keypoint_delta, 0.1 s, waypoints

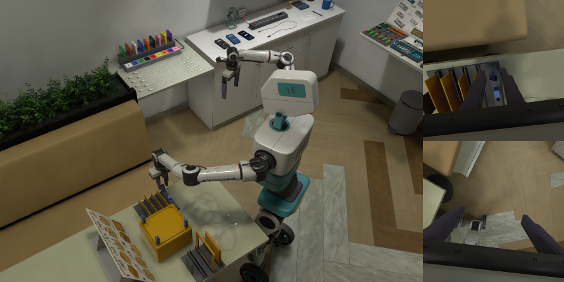R 137 1514 1860, 0 100 0, 55 0 84, 128. L -246 1832 1392, 0 100 0, 81 0 59, 34. Base. Camera 1906, 1 72 69, 100 -2 0

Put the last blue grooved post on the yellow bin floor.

R500500500 L501500500471499481526499521 B500500500
